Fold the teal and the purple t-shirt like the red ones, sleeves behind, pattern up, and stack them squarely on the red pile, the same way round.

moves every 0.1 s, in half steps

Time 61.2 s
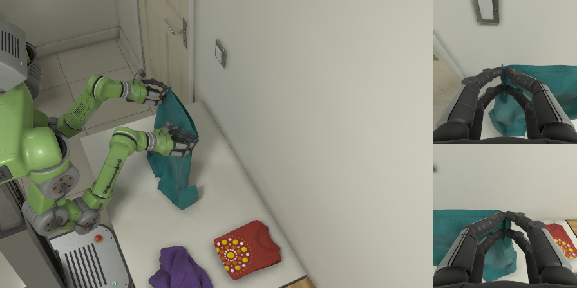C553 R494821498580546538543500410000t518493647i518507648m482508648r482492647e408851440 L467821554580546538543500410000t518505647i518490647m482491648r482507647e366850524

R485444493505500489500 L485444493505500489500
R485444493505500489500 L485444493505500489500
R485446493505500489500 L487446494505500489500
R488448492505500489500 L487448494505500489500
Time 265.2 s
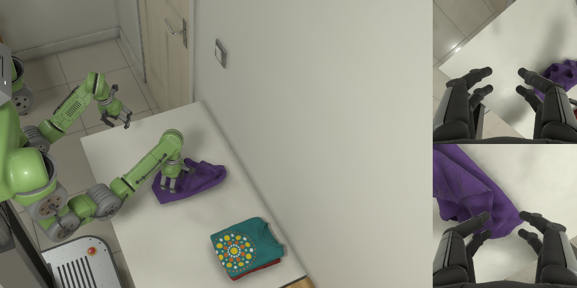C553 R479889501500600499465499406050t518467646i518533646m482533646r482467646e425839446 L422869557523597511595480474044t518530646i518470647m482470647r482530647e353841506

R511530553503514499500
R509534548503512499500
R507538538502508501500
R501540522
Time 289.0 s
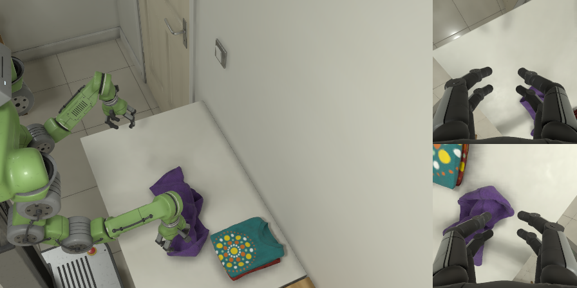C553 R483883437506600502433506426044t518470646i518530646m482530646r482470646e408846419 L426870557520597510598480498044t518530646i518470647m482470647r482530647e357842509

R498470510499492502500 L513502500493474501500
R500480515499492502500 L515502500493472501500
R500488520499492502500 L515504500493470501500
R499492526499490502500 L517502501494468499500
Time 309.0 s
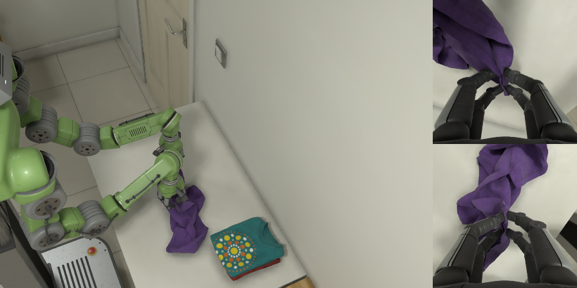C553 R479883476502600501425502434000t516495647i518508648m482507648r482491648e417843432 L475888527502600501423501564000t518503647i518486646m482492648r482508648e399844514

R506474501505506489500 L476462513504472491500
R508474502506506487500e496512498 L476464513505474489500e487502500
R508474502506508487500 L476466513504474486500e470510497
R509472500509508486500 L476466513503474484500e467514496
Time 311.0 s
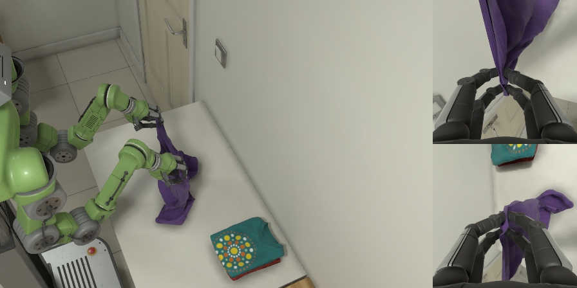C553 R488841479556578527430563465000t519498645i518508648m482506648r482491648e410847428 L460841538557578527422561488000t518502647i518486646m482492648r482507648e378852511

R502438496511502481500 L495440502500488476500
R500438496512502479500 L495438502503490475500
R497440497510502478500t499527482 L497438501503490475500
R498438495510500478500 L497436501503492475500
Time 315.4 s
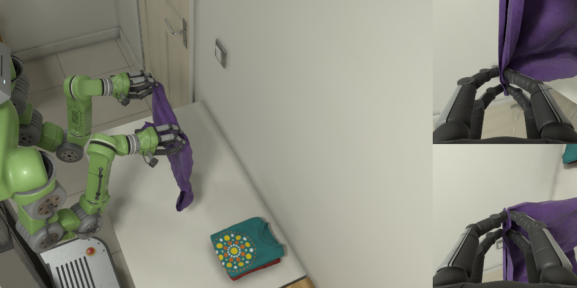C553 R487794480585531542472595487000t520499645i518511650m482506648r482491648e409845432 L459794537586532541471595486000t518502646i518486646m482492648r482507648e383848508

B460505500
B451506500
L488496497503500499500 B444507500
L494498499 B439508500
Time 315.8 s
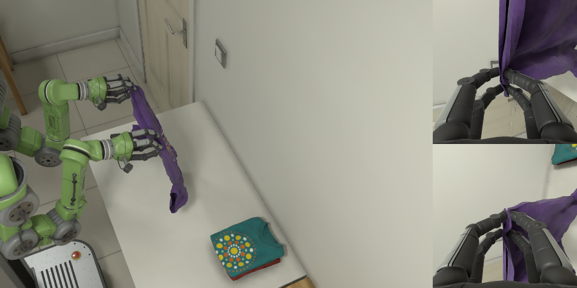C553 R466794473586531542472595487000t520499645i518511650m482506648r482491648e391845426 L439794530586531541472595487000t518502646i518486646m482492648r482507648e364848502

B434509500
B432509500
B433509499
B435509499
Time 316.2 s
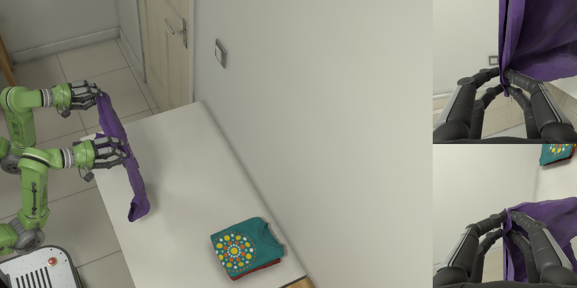C553 R439794464586531542472595487000t520499645i518511650m482506648r482491648e364845417 L412794521586531541472595487000t518502646i518486646m482492648r482507648e337848493

L500500500 B439508500
B444507500
B452506500
B461505500
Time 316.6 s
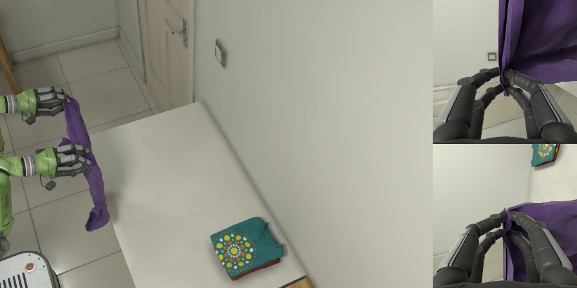C553 R416793456586530542472595487000t520499645i518511650m482506648r482491648e341845409 L388793513586531541472595487000t518502646i518486646m482492648r482507648e314848486

B471504500
B482503500
hold
hold
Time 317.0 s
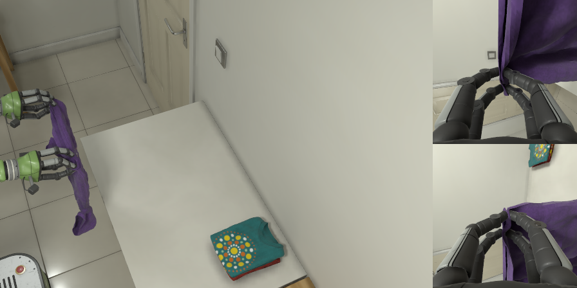C553 R407793454586530542472595487000t520499645i518511650m482506648r482491648e333845407 L379793511586530541472595487000t518502646i518486646m482492648r482507648e306848483

hold
hold
hold
hold
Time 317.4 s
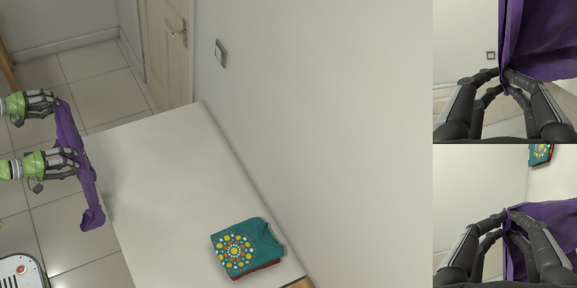C553 R409794454586531542472595487000t520499645i518511650m482506648r482491648e333845407 L382794512586531541472595487000t518502646i518486646m482492648r482507648e306848483

hold
hold
hold
R500500500 L500500500
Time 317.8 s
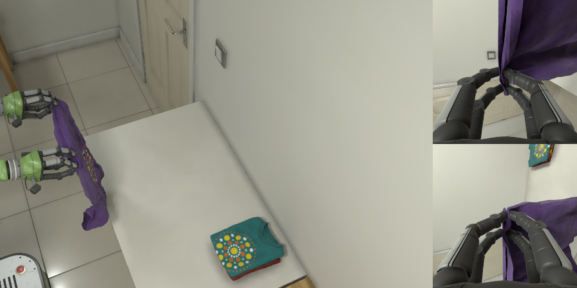C553 R408794454586531542472595487000t520499645i518511650m482506648r482491648e333845407 L381794511586531541472595487000t518502646i518486646m482492648r482507648e306848483

hold
hold
hold
hold
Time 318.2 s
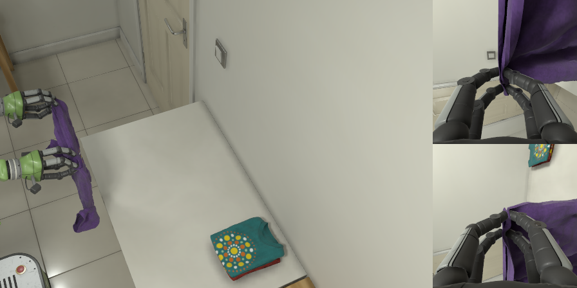C553 R408794454586531542472595487000t520499645i518511650m482506648r482491648e333845407 L381794511586531541472595487000t518502646i518486646m482492648r482507648e306848483

hold
hold
hold
hold
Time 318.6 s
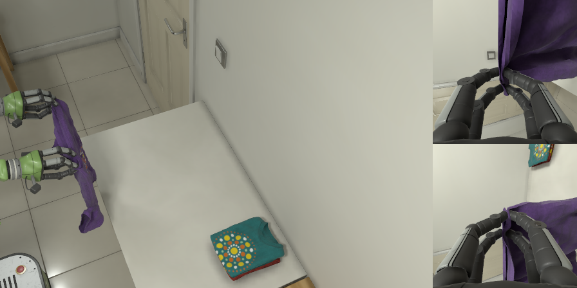C553 R408794454586531542472595487000t520499645i518511650m482506648r482491648e333845407 L381794511586531541472595487000t518502646i518486646m482492648r482507648e306848483

hold
hold
hold
hold
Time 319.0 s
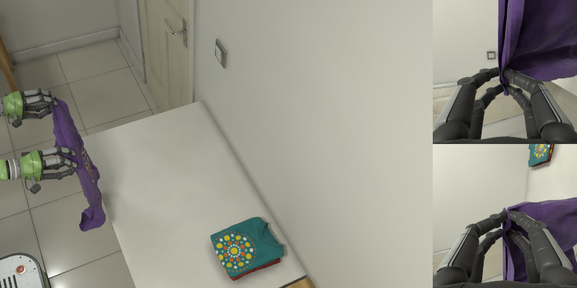C553 R408794454586531542472595487000t520499645i518511650m482506648r482491648e333845407 L381794511586531541472595487000t518502646i518486646m482492648r482507648e306848483

hold
hold
hold
hold
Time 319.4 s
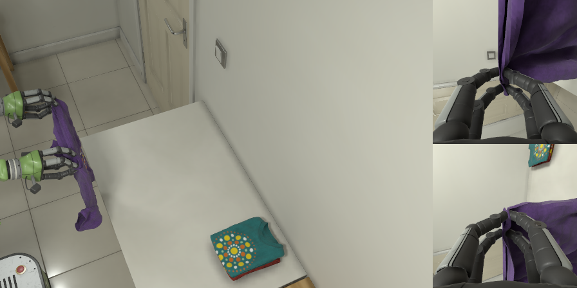C553 R408794454586531542472595487000t520499645i518511650m482506648r482491648e333845407 L381794511586531541472595487000t518502646i518486646m482492648r482507648e306848483

hold
hold
hold
hold
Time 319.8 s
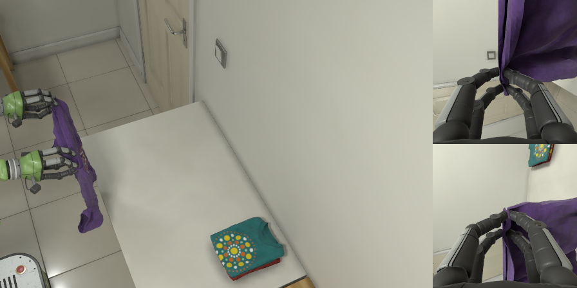C553 R408794454586531542472595487000t520499645i518511650m482506648r482491648e333845407 L381794511586531541472595487000t518502646i518486646m482492648r482507648e306848483

hold
hold
hold
hold
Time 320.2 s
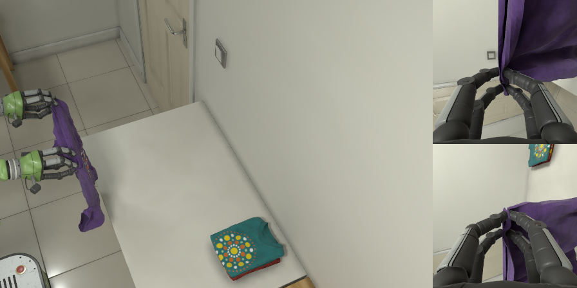C553 R408794454586531542472595487000t520499645i518511650m482506648r482491648e333845407 L381794511586531541472595487000t518502646i518486646m482492648r482507648e306848483

hold
hold
hold
hold
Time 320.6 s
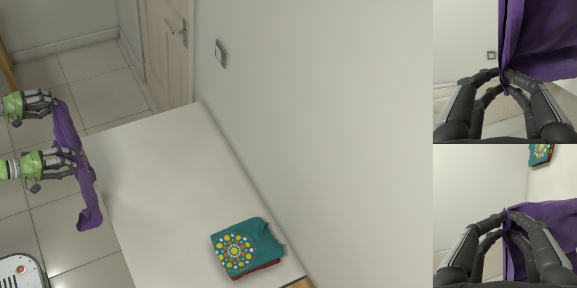C553 R408794454586531542472595487000t520499645i518511650m482506648r482491648e333845407 L381794511586531541472595487000t518502646i518486646m482492648r482507648e306848483

hold
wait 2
R499504497 L498504499
R497508497499500502500 L496508498499500502500
R495516496498500504500 L494516499498500504500
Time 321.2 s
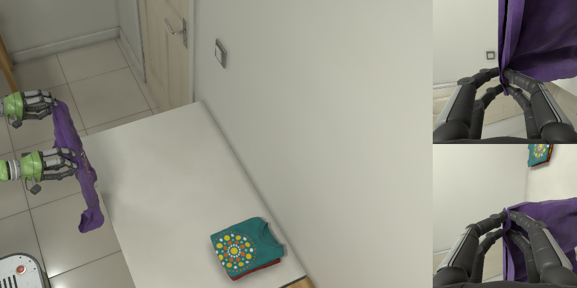C553 R408795454585531542471595487000t520499645i518511650m482506648r482491648e332845406 L381795511586532541471595487000t518502646i518486646m482492648r482507648e306849483

R494524495495500506500 L492524498497500505500
R489534495494500508500 L490534498496500509500
R487542494495500511500 L488542497495500511500
R488552492494502513500 L486552496494500513500e464512497
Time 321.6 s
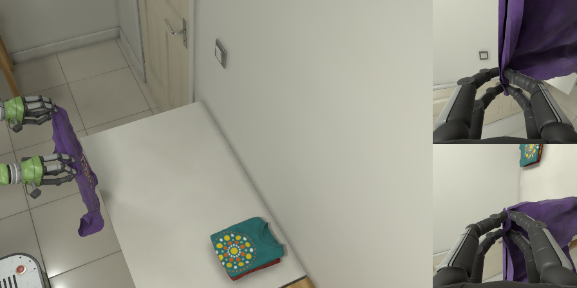C553 R406803453583538541465592484000t520499645i518511650m482506648r482491648e330847404 L379803510584538540466592484000t518502646i518486646m482492648r482507648e301851483

R490560493491502514500 L486558496493498515500e458512496
R492566494491500516500 L490564498492498516500e461510498
R494568495490500517500 L494568499492500518500e467512500
R497570497490500517500 L497570501492500518500
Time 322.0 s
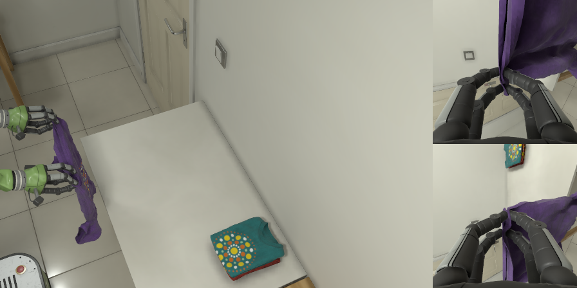C553 R404816452578550538455587478000t520499645i518511650m482506648r482491648e325849399 L377816510578550537455587478000t518502646i518486646m482492648r482507648e293853482

R501570498490500517500 L499570502492500518500
R503570499492500518500 L501572503492500518500
R503572499492500518500 L501570503492500518500
R503572499492500518500 L501570503492500518500
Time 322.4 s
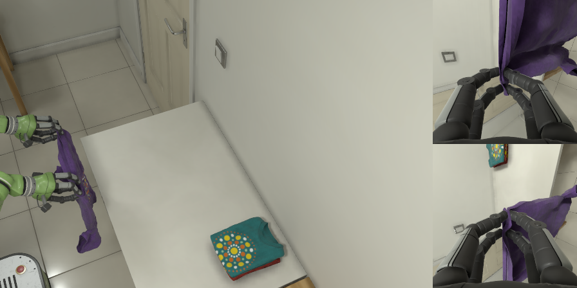C553 R405831453571561535445579473000t520499645i518511650m482506648r482491648e323851397 L377831510571561534445579473000t518502646i518486646m482492648r482507648e289855482

R504570500490502517500 L504570502492500518500
R504570500490502517500 L505572503492500518500
R505570503490500517500 L505570504492500518500
R508568502492500518500 L506568505492502518500
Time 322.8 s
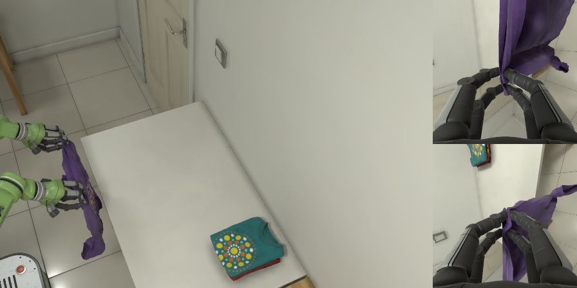C553 R406846453563571530436570469000t520499645i518511650m482506648r482491648e322852396 L378846511563571530436570469000t518502646i518486646m482492648r482507648e286857482

R510568502492500518500 L508568506492502518500
R512568503492500518500 L512568508492500518500
R514568504490500517500 L514568509492500518500
R517566506490500517500 L516566509492500516500
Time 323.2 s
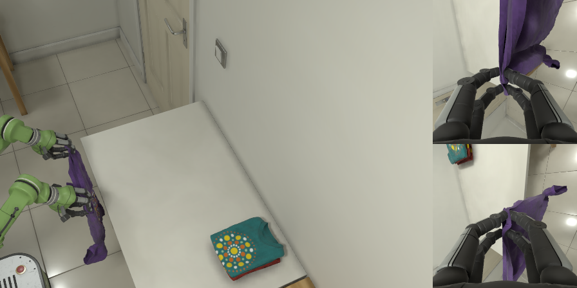C553 R409860454554580526428559465000t520499645i518511650m482506648r482491648e325852397 L381860512554580526427559465000t518502647i518486646m482492648r482507648e288857483

R516562508492500516500 L516564509492500516500
R517556506493500515500 L516554509493500515500
R515546505492500512500 L514546509494500513500
R512536503493500510500 L512538508496500509500
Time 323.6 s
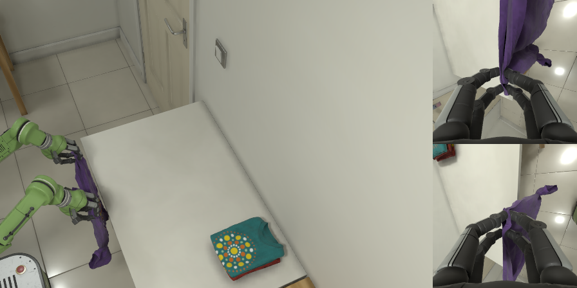C553 R412871456545587522422550462000t520499645i518511650m482506648r482491648e329852400 L385871513545586522422550462000t518502647i518486646m482492648r482507648e291857484

R508530502497500507500 L508530506497500507500
R506520501497500505500 L505520504497500505500
R504512500 L501512503498502504500
hold
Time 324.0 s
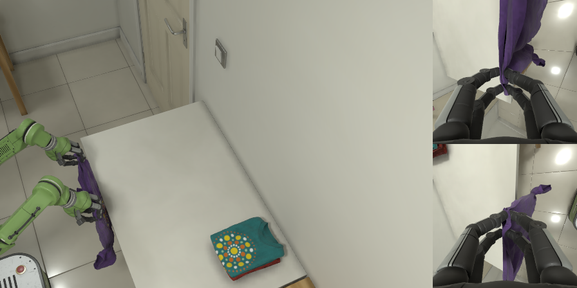C553 R413875457542588521420547462000t520499645i518511650m482506648r482491648e331852402 L386875514543588520421547462000t518502647i518486646m482492648r482507648e293857485

R499502497 L499502502499500502500
hold
hold
hold
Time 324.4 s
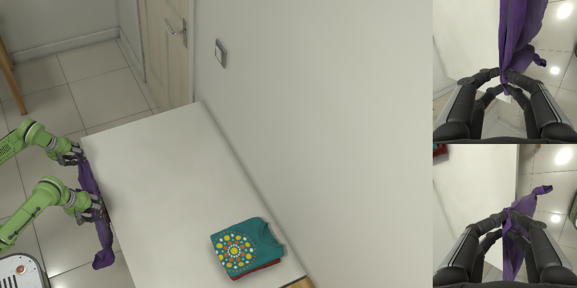C553 R413875457543588521421547462000t520499645i518511650m482506648r482491648e331852402 L386875514542588520421547461000t518502647i518486646m482492648r482507648e294856485

hold
hold
hold
hold
hold
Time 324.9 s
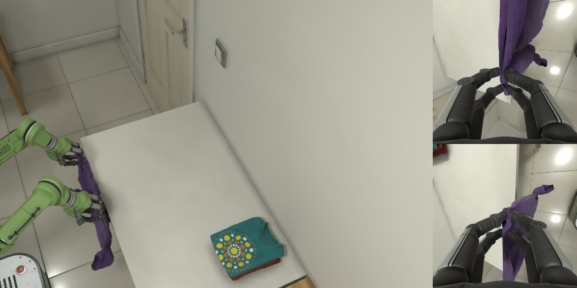C553 R413875457543588521421547462000t520499645i518511650m482506648r482491648e331852402 L386875514542588520421547461000t518502647i518486646m482492648r482507648e294856485

hold
hold
hold
hold
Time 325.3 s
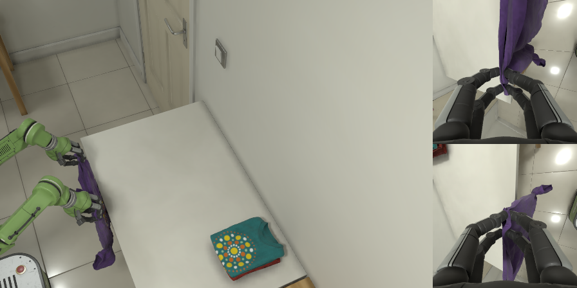C553 R413875457543588521421547462000t520499645i518511650m482506648r482491648e331852402 L386875514542588520421547461000t518502647i518486646m482492648r482507648e294856485

hold
B501500500
B505500500
B512500500
